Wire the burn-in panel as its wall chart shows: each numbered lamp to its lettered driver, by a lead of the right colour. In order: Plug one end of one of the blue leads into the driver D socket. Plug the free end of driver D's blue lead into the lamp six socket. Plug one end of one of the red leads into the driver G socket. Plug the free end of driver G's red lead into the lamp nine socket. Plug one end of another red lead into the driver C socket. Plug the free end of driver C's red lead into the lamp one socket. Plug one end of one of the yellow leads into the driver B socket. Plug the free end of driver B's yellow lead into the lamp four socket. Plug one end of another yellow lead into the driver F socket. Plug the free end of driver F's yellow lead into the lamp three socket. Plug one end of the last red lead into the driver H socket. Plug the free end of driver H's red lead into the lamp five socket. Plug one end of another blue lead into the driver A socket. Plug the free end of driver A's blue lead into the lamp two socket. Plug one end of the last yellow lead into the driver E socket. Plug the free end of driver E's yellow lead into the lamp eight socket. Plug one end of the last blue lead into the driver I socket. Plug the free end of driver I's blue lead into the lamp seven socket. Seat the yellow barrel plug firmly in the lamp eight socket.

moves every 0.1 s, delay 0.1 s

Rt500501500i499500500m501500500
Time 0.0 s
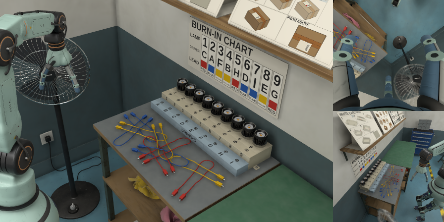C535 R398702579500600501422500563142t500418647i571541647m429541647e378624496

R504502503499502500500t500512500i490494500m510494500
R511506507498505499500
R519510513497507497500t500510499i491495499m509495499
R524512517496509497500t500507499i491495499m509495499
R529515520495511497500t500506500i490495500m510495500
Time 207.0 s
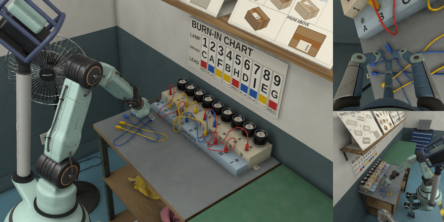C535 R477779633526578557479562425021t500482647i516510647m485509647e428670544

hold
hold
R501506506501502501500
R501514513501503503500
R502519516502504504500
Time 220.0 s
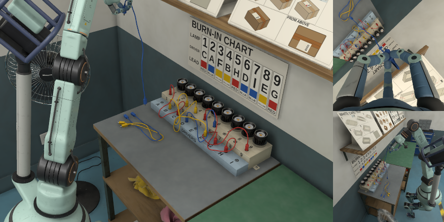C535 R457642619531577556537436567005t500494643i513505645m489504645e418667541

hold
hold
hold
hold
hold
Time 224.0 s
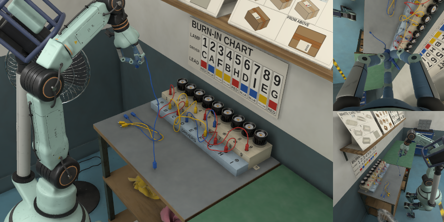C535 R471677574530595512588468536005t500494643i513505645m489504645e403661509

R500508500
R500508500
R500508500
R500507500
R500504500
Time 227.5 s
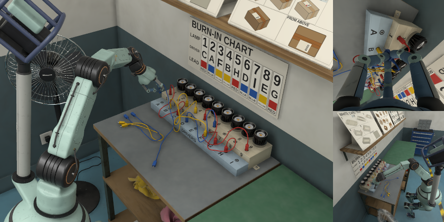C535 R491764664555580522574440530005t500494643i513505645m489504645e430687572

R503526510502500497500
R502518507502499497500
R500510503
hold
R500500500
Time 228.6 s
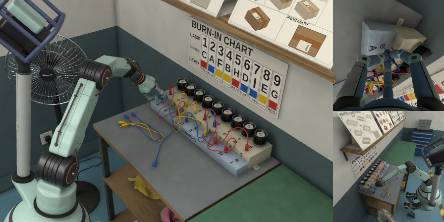C535 R492775668563575520568435532005t500494643i513505645m489504645e430694578

R500504500
R500504500
R500503500
R500503500t500502500
hold
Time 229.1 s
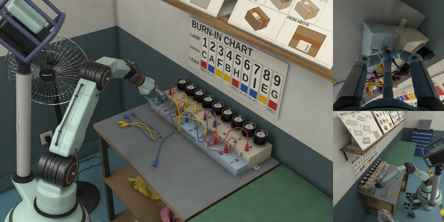C535 R492777667563575519568434532005t500494643i513505645m489504645e430695579

hold
hold
R501505500
R502508501500501500500
R501510502499506500500
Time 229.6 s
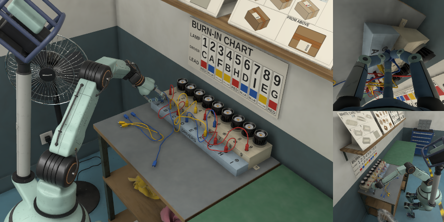C535 R492777667563575519568434532005t500495644i513506645m489505645e430695579

R501511503499513500500
R501512503500516500500
R501513503500515500500
R502510502499510500500t500510493i478488486m521487486
R502508502499504501500
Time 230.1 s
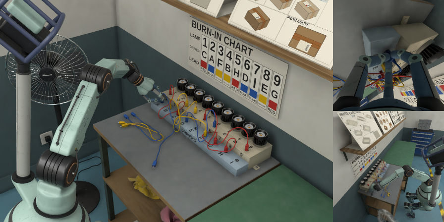C535 R491779668567574505573434516005t500496643i512507645m489507645e429704587

R503504501
R503500501m523489486
R503499501
Ri479490487
hold
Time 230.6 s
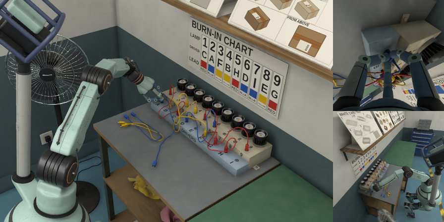C535 R492779668566575503574435515004t500495643i512505644m488504645e429704587

R502501500
hold
Rt500508495i484493491m518494490
Rt500503498i494498497m506498497
Rt500499500i501500500m499500500
Rt500497500i502502500m497502500
Rt500497500i502501500
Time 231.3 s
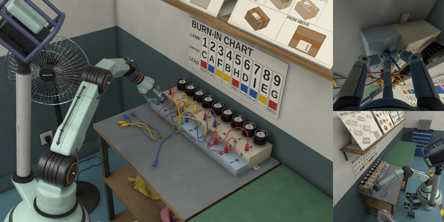C535 R492779668566575503574434515007t500494643i514505645m487504646e429704587

Rm499501500
R500499500
R498494499
R497489497i498499500
R495484492498497503500
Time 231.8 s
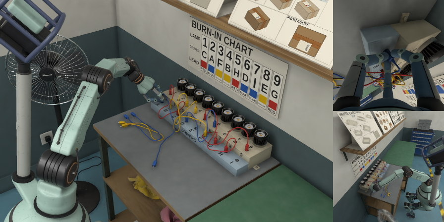C535 R492777668566575503574434515011t500491643i515506645m485505645e429702586

R495482486494495507500
R496481478492493510500t500497501i499500500
R496484471490491512500t500495502i500502500m500502500
R497486466489490513500t500493503i501503501m500503501
R499489463489490513500m499503501
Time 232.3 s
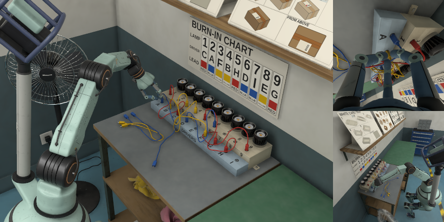C535 R489769657553585501580449533013t500488644i514506645m485506645e430691575

R499492461489491514500t500496502i502502501
R500494460489491514500
R501497461490491513500
R501498460489491513500t500499500
R501499460489490514500
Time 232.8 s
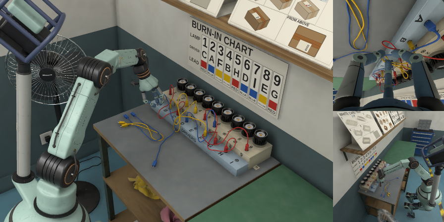C535 R488766635532594491581477555019t500483647i515508646m485508646e433683564

R501501461489491513500
R502503460489491513500
R502503460489490513500
R502504460489490513500
R502506460488491513500
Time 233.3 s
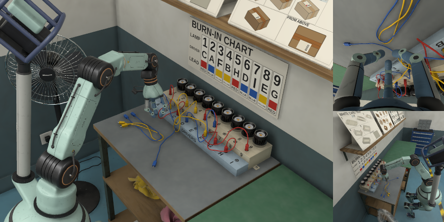C535 R488767613513596476570508571020t500482646i516509646m484509646e436680557

R502507461489491513500
R502508461489490513500
R502509462489490513500
R502511463489491513500
R502513465489491513500
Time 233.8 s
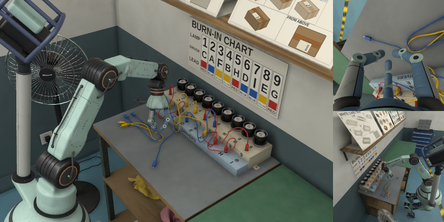C535 R489771591496591458550538577020t500482646i516509646m484509646e441681555

R501514467489490513500
R501514472489490512500
R501515478489491512500
R501514484491492510500
R501512489493494507500
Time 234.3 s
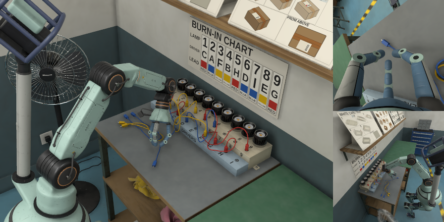C535 R490778575485578439525562574020t500482646i516509646m484508646e447687559

R500507494496497504500
R500503498
hold
hold
R497505494500499500500
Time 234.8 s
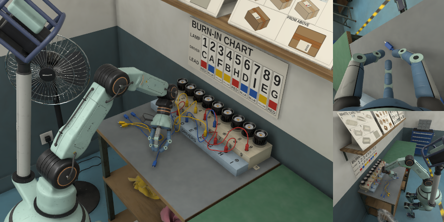C535 R490781573483574435519567572020t500482646i516509646m484509646e449689560

R495510487
R495513484500498500500
R496514485
R497514489500499500500
R498513493500499500500
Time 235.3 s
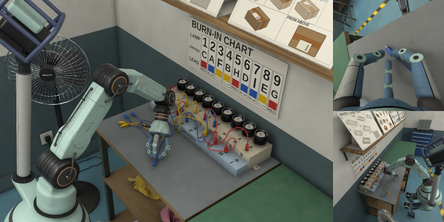C535 R488787566485574435517567572020t500482646i516509646m484508646e449688558

R499511496
R499508498
hold
Ri500502501m500502501
R500502500t500505500i497500501m504501501
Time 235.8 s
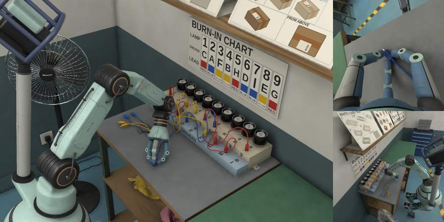C535 R487791565486574434516567572018t500482646i515507645m485507646e449689558

Rm504500501
Rt500505500i496500501m504500501
Rt500505500i501503500m500503500
Rt500505500i501503500m499503500
Rt500505500
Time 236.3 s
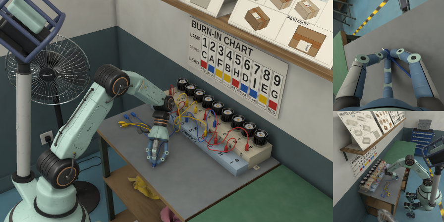C535 R487791565486574435516567572011t500489647i514505646m487505646e449689558

Rt500502499i495500499m505500499
Rt500509494i486494493m514494493
Rt500505496i490496496m510496496
Rt500505497i490497496m510496496
Rt500506497i489496495m511496495
Ri488496494m512496494
Rt500507496i487495493m514495493
R500500500t500508496i486495493m515495492
R500494503i485494492
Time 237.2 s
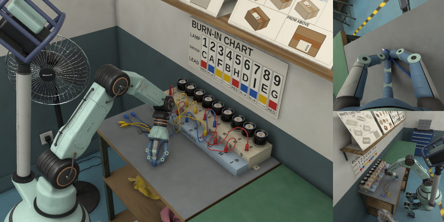C535 R487791565485574434516567572007t500493645i513505646m488504646e449689558

R501486506502500500500t500509496i484494491m517494491
R503477511506501498500t500507496i482493490m518493489
R505472516511502495500t500507496i481493489m519492488
R507469524515503494500t500508495i480492488m520492487
R509467531516503494500i479492487m521492487
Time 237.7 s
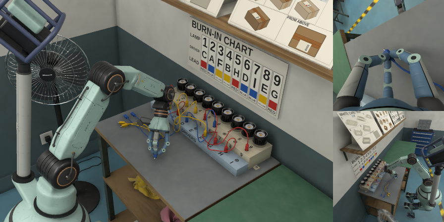C535 R489779572489584447522555581005t500495644i513505645m488504645e444682553

R511469537517503494500t500509495i478492486m522491486
R512473541517504494500t500509494i477491485m523491485
R513477544517504493500t500510494i476491484m524491484
R513481544517503493500i475491484m525490483
R513483546517503493500
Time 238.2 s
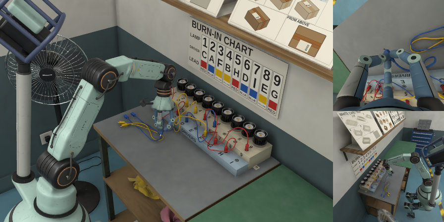C535 R496765596497597476532524592004t500496643i512504645m488504645e440678551

R513486546517503494500
R513489547517503494500m525491483
R514491547517503493500t500509495
R514493549518503493500i475492484
R513496548518503493500m526491483
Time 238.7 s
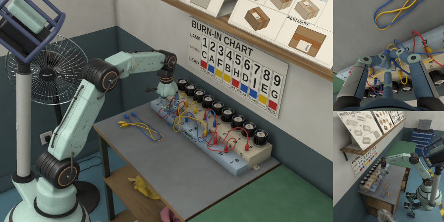C535 R503758623509599507538490592004t500496644i512505645m488504645e441681554

R514499548518504493500i474492483
R514502548518503493500
R513505548518503493500t500508495m526492483
R513509546518503493500
R511513539517503493500
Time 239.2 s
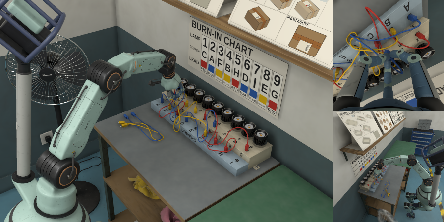C535 R511759649522591537540458581004t500496643i512505645m488504645e443686560

R509515531517503493500i474492483
R506516522515503494500t500512492i477489485m523489485
R503514513511502495500
R501509506506501497500
hold
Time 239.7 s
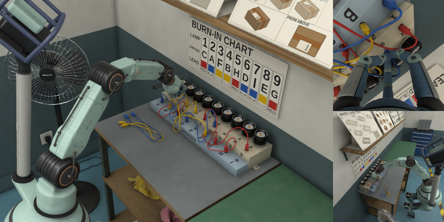C535 R514765661531578554539437568004t500496643i512504645m488504645e444687562

R500501500501500500500
R500501500
hold
hold
hold
R499503499500500497500
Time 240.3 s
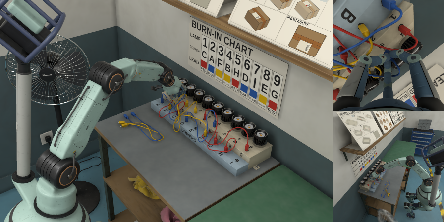C535 R514766661531577555539437567003t500496643i512504645m488504645e444687562

R497506498500500495500
R497505499
R499503500500500499500
hold
hold
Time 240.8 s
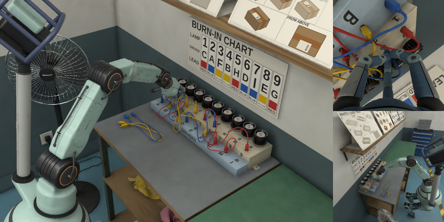C535 R513767660535576555536435567003t500496643i512504645m488504645e443687562

hold
R501502500
R501503500501500499500
R501504500
R500504500
R500504500
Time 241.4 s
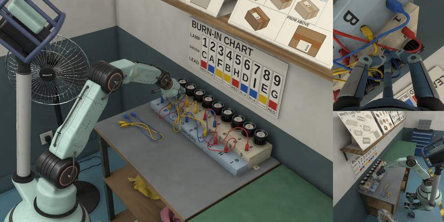C535 R514769660536575556535434567003t500497643i512504645m488504645e443687562

R500504500
hold
hold
hold
R501506501
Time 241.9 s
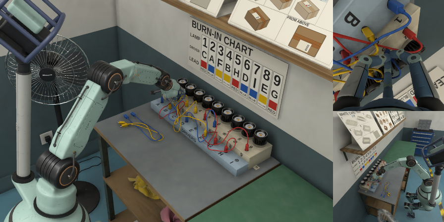C535 R513769660536575556535434566003t500497642i512505645m488504646e443687562

R501509501500499500500
R502511500499494500500
R503513500499487501500
R504514500499484501500
R504513501500485501500
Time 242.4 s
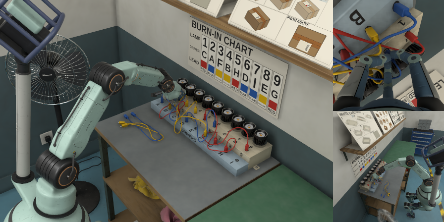C535 R514771660527575560524434571002t500499641i512506645m488505646e446689562

R502511501500490500500
R502509502
R502505503
R502501503499500501500
R502501502
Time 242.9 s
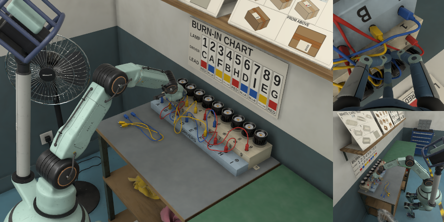C535 R514771660521575563518434573003t500499642i512507645m488504646e448690561

hold
hold
Rt500507496i480489487m521491487
Rt500498500i489494494m512497494
Rt500488504i499500500m501503500
Rt500484505i503503501m497506501
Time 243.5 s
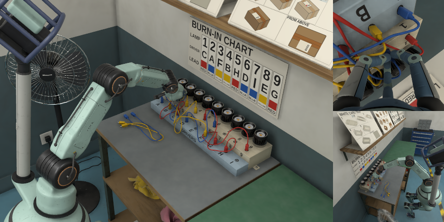C535 R514771660521575563518434573006t500495643i513506646m488504646e448690561

R501502501t500484505i503503501m496506501
Rt500489503i502503501m496506501
Rt500492502
Rm497503501
R499499499
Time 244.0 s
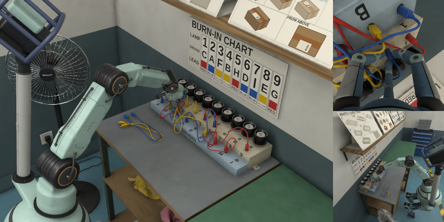C535 R514771660521575562518434573021t500482646i516509647m484510647e448690561

R499496498m498501500
R497491497498501502500m499500500
R496488496495503504500i500499500
R493486495493505507500t500500501m500499500
R490485494490507510500t500502500m500499500
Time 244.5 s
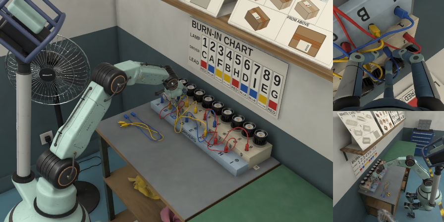C535 R512767658519580557525440576025t500477648i516509647m483511647e446688561

R486486491488508511500t500504499m501499500
R483488490488508511500t500504498m501499500
R479490489488509511500t500503499m501499500
R476493489488509511500
R474496489488508512500
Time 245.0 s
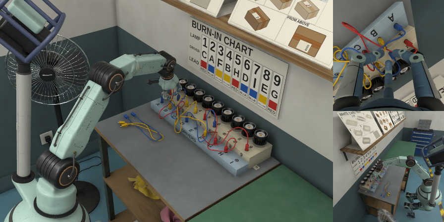C535 R502761652509593535548465580021t500481647i516509647m484509647e443687562

R473499489488508512500
R473502490488508512500
R473504490488508512500
R474506490488508512500
R474508491488508512500
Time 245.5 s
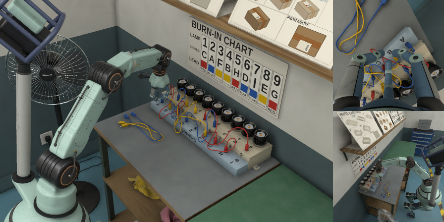C535 R487762645492599514565494576021t500482647i516509647m484509647e442689566

R473509491488508512500
R474510491488508512500
R475512491488508512500
R476513491488509512500
R477515492488509512500
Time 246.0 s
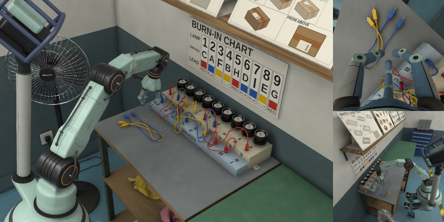C535 R472768639471596495574525562021t500482647i516509647m484509647e443694571

R479515493488508511500
R480516493488508511500
R483516494488508511500
R487515495489508512500
R490515496489508512500
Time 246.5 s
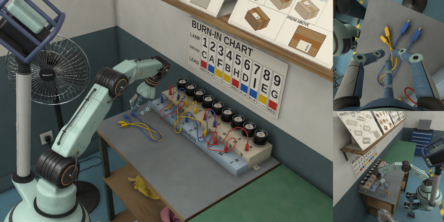C535 R462776635450585481574553542021t500482647i516509647m484509647e447703576

R492514497489508511500
R494512498491507509500
R497509499494504506500
R499504499
hold
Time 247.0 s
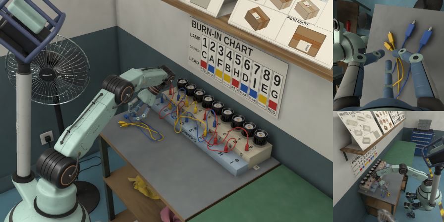C535 R459781634438574476569567527021t500482647i516509647m484509647e451713580

hold
hold
R490501496501500497500t500499500i501501500m499501500
R479502492502500495500
R471502488503500493500
R469505487503500492500
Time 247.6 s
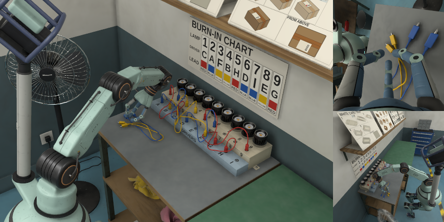C535 R453782632441578477572563528022t500481647i516509647m483510647e445702576

R469507487503500491500
R472509489503499491500
R478512492503499493500
R486514494502500496500
R493512497
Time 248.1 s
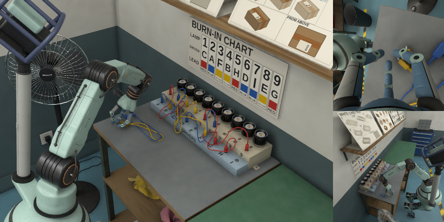C535 R439788626453586481580550532023t500481647i517510647m483510647e436689570

R499509500500500500500
R506505503499500502500
R513503505498500504500
R517502506498500505500
R518502507498500506500i500504501
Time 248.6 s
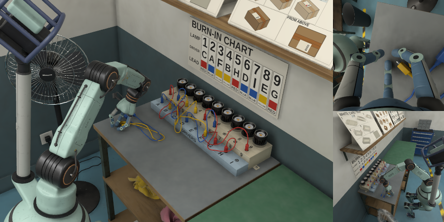C535 R441790627450585480579553531021t500481647i517506646m484508646e440694573

R519502507497500507500
R518502508497500507500i501506501m499503501
R517502507497501505500i501507501
R516503506498501504500t500501499i499505500m500501500
R509504503t500501500i500506501m501501501
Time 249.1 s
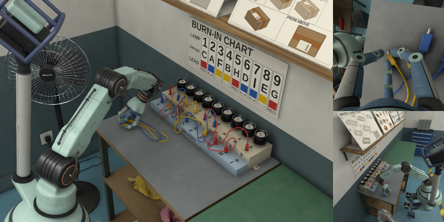C535 R450790631442578477572563529020t500481647i516505646m484509646e446705578

R503505501499500501500t500505500i496504502m504499501
Ri496504501m504499500
Rt500505500i499505501m502501500
R500504500t500505500m500502500
Rt500505500
